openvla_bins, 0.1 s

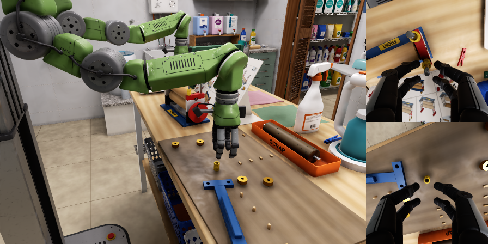R 118 82 720, 1 92 40, -4 -40 92, 28, tips 19 -22 146, 18 22 147, -18 22 147, -18 -22 147. L -9 -230 1234, -1 91 41, -3 -41 91, 27, tips 18 21 146, 18 -22 146, -18 -21 146, -18 21 147. Base. Camera 443, -1 -91 -40

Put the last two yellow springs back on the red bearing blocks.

128 135 132 128 128 128 57 128 128 128 128 128 128 128 128 128 128 128 128 128 128 128 128 128 128 54 128 128 128 128 128 128 128 128 128 128 128 128 128 128 128
